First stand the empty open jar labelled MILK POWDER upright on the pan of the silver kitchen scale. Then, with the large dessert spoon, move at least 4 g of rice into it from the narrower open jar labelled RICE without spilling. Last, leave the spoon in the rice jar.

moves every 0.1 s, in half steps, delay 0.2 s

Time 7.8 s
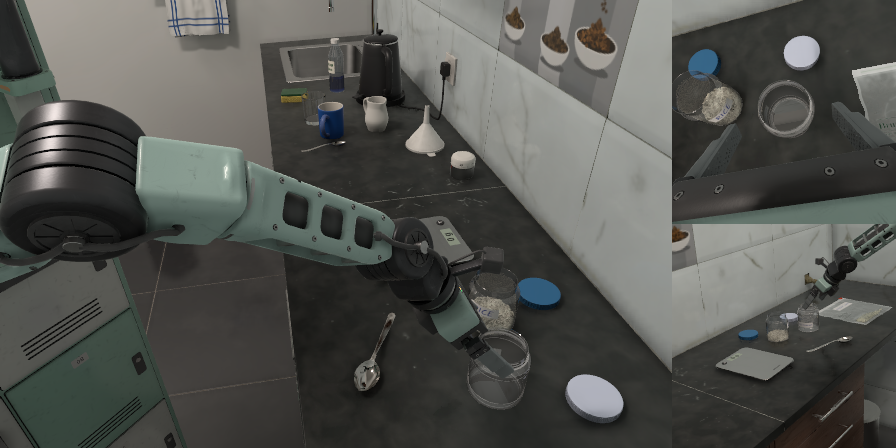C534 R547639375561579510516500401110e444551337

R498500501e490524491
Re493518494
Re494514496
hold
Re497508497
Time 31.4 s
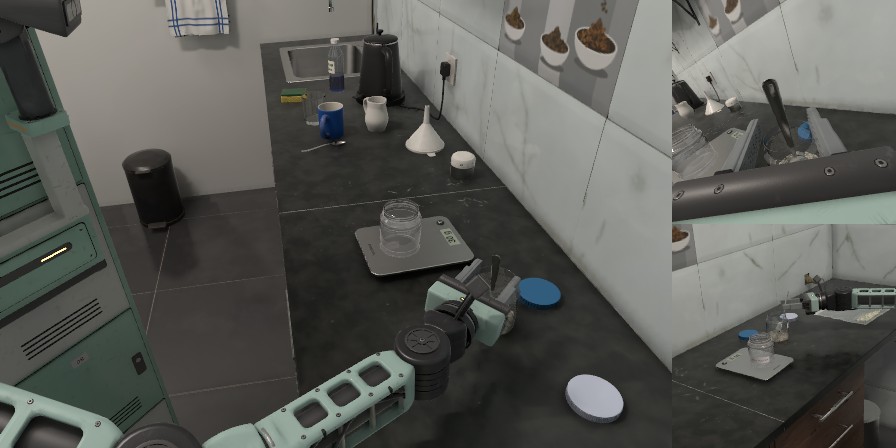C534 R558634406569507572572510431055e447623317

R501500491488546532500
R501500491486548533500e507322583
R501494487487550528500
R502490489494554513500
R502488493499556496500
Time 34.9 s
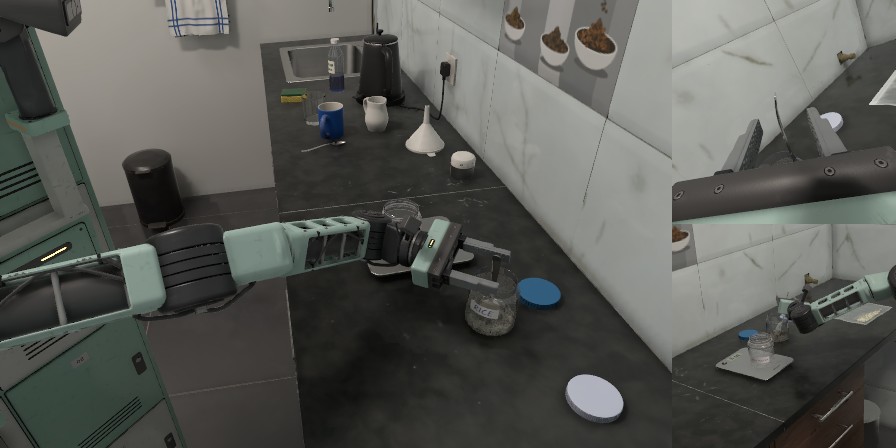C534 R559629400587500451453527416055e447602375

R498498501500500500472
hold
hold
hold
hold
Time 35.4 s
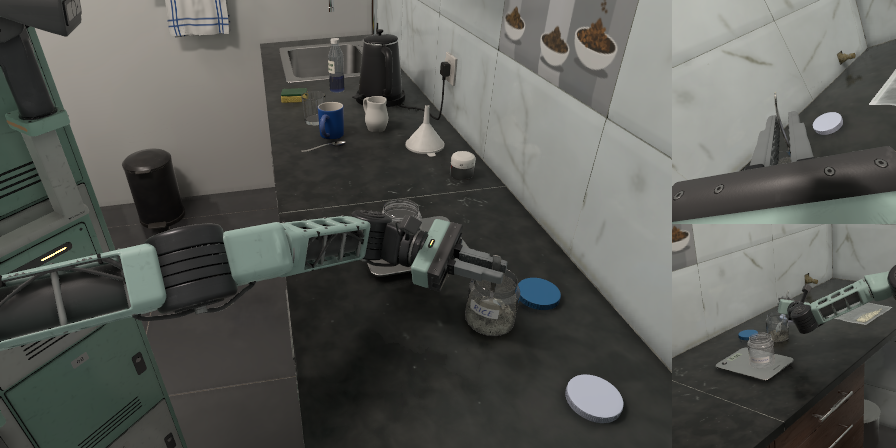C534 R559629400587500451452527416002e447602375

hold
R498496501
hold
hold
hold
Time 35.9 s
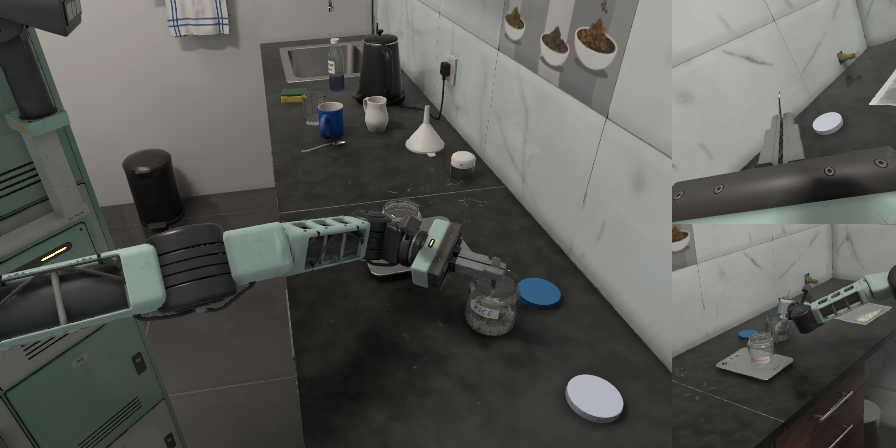C534 R559629400587500451452527416002e447602375

hold
hold
hold
hold
hold
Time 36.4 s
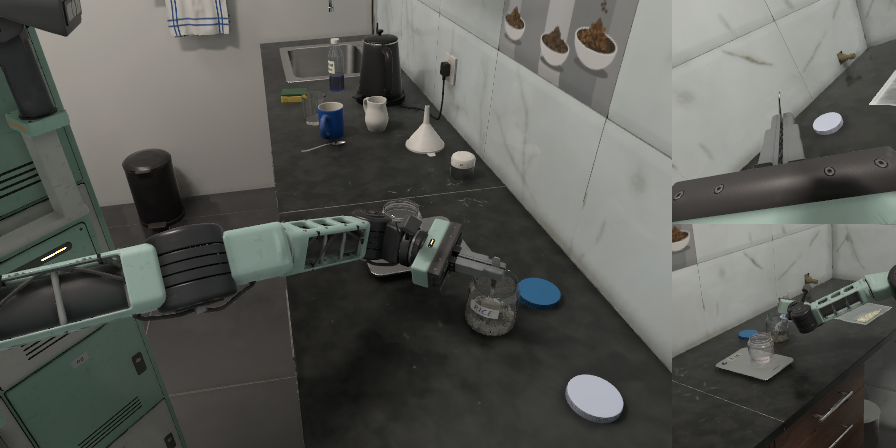C534 R559629400587500451452527416002e447601375

hold
hold
hold
hold
hold
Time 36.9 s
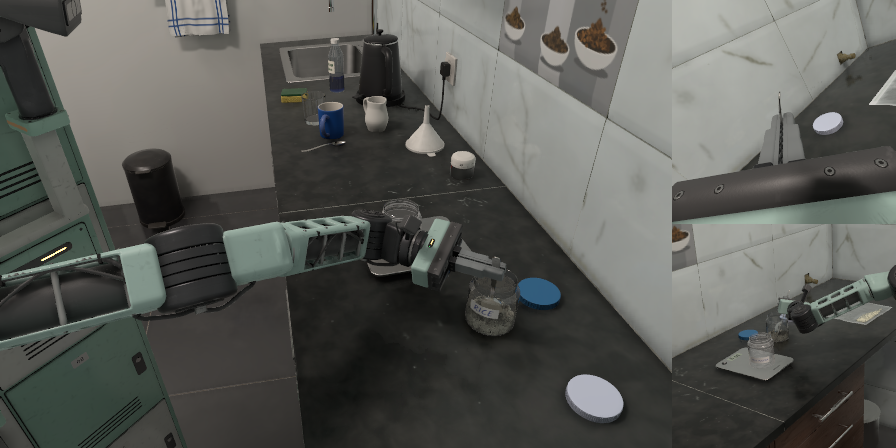C534 R559629400587500451452527416002e447601375

R510484509492484503500
R520472518484468508500
R522466524477458508500
R518470532477454506500
R516472537477452506500
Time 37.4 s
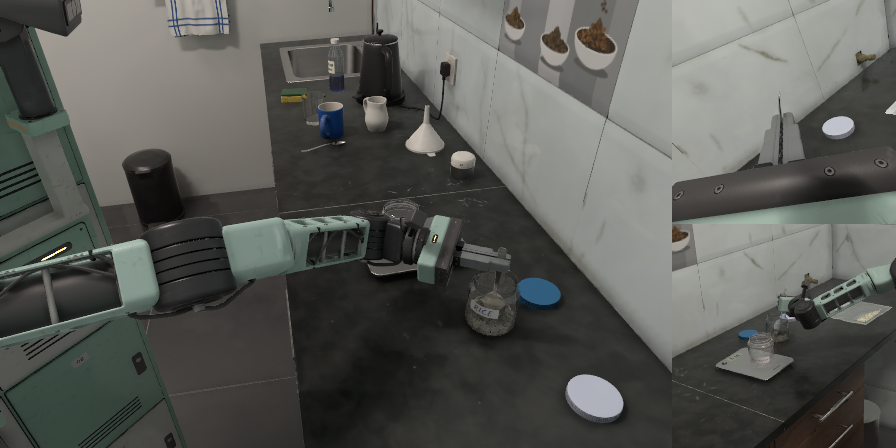C534 R562625403595500468469517407002e449593367

R511472543476448505500
R502476546475446501500
R494482547476448498500
R487486545476450498500
R480490544477454496500e500484460
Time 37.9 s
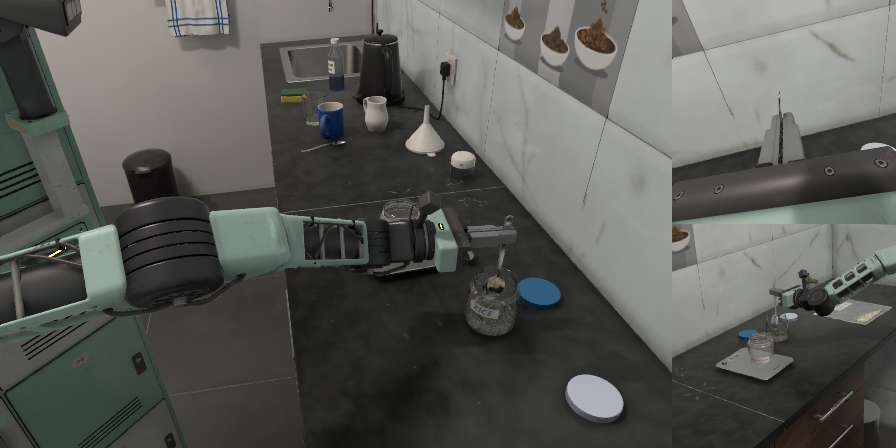C534 R564619413600500509509497400002e449582357

R477498536481460494500
R479510529485470495500
R487522517490484495500
R495534508
R497536503497498499500
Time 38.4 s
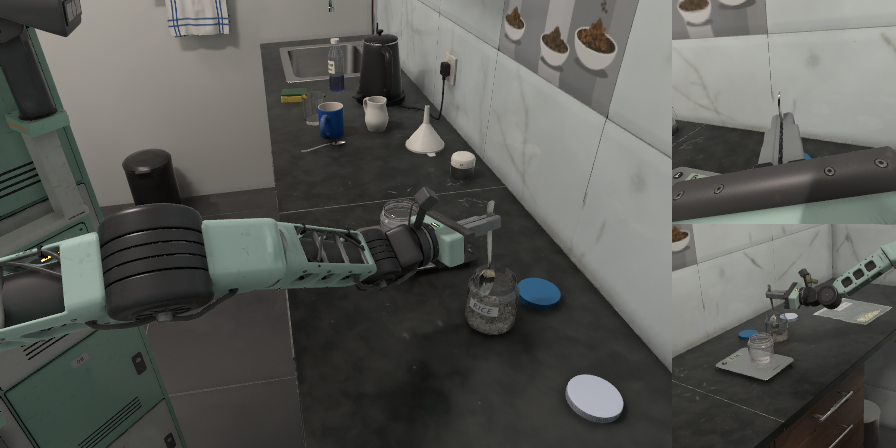C534 R560620422591501542541479411002e450578348

R495532504494500496500
R492524514476500487500
R489524523459500481500
R491522521451500477500
R492524512451500477500
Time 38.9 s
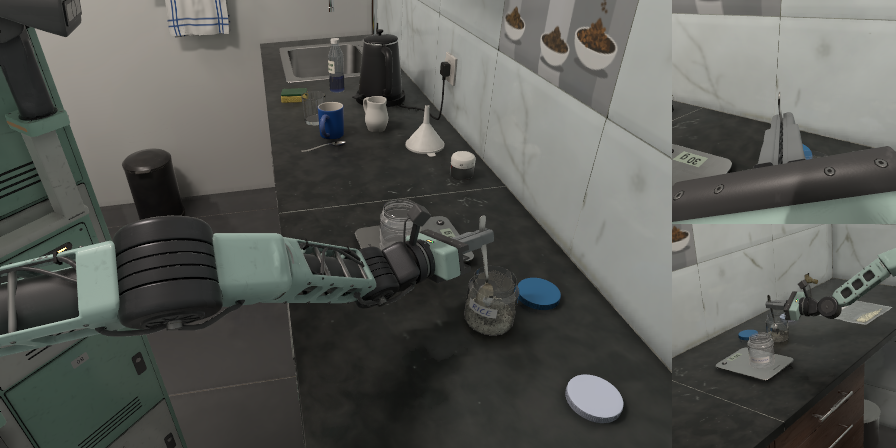C534 R558629425590500543540460417002e450583353

R496522506456500480500
R498516505464502483500
R493508511467502485500
R490498519464500483500
R486494526461500482500
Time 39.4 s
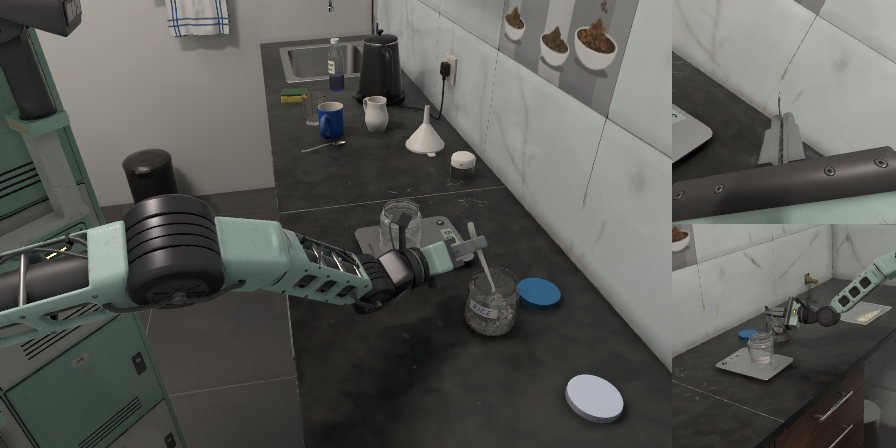C534 R557634427590500543530429437002e449584360

R484494532459500481500e490490536
R480504539454500481500
R480508539451500477500
R480506539451500477500
R484506527456500478500
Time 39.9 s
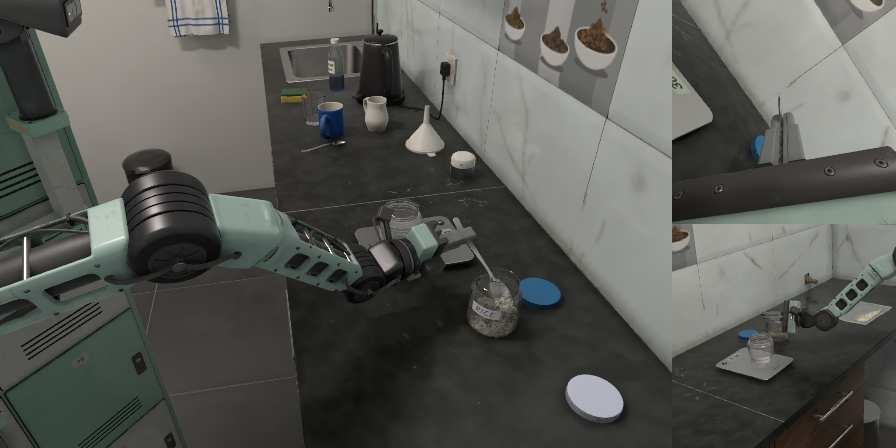C534 R554635435590501543516406469002e447581369

R489510517459500481500
R495516508461500482500
R499516503468500484500
R499516498477500489500
R497510499487502494500
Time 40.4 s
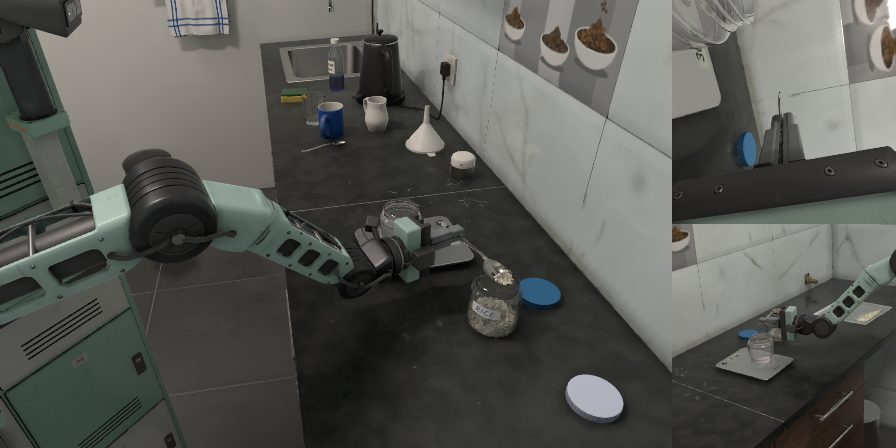C534 R551638440590500543497400507002e443582380

hold
hold
hold
hold
hold
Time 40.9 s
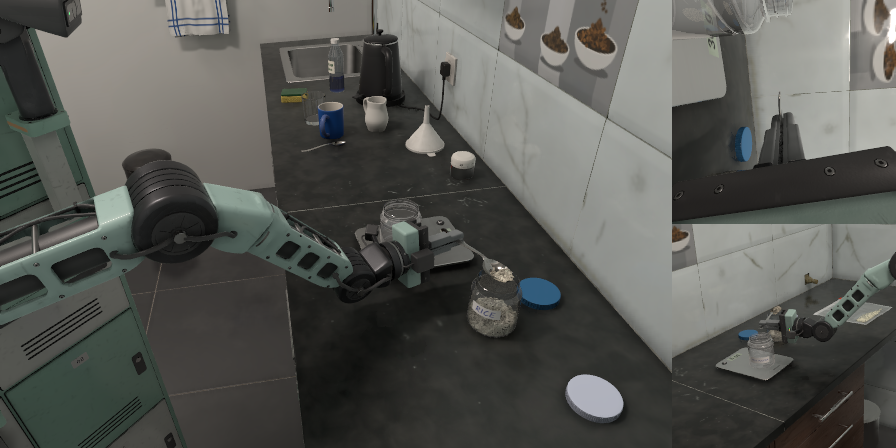C534 R551640440590500543493401514002e442584382

R494472507503498501500
R488446515508498504500
R481424524513498506500
R475416531513496506500e484434491
R466420540511494507500
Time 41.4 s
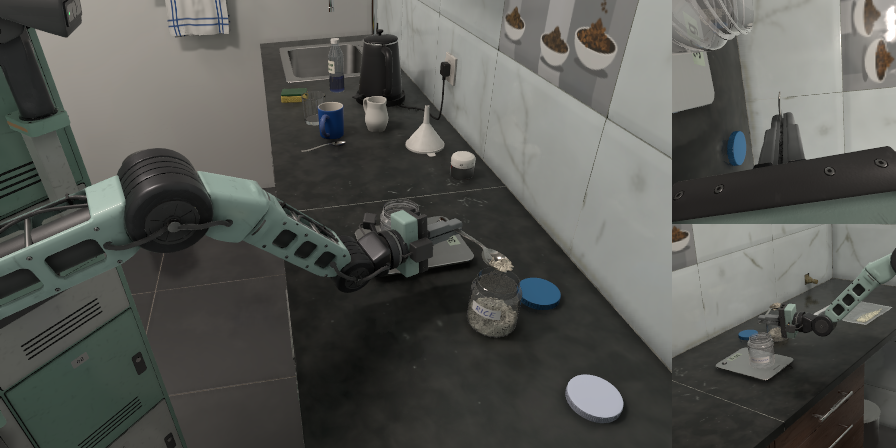C534 R550633442590500543495401510002e441580382

R455438553510492505500
R443462570508492504500
R435482577503490501500
R430494581503490501500
R432502581503490501500
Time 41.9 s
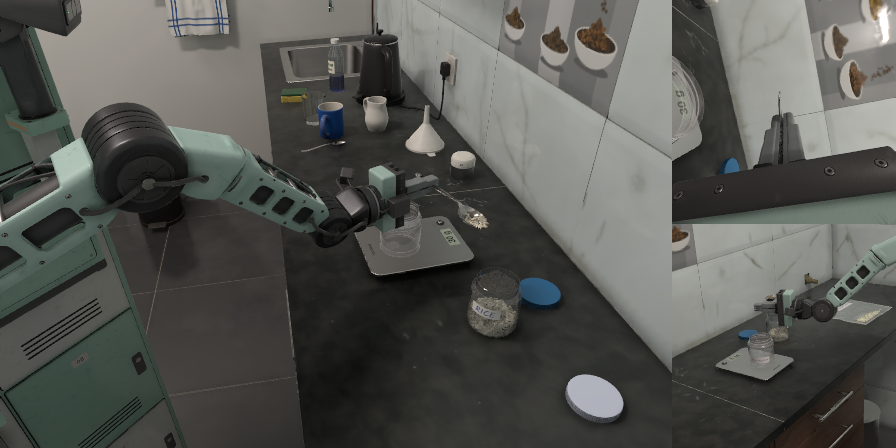C534 R538618456587500549500400501002e436565383

R434506580503490501500
R438512576503490501500
R440516573503490501500e489514528
R440520569503490501500
R444522563505490502500
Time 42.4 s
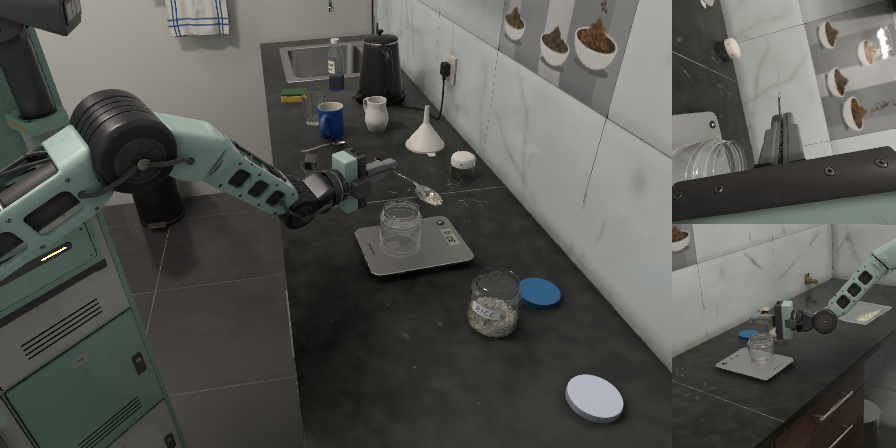C534 R519620478582500557501400499002e429565394

R451522558506492504500
R468518540512494508500
R484512519518496515500
R498492501529498521500
R507474489538500529500
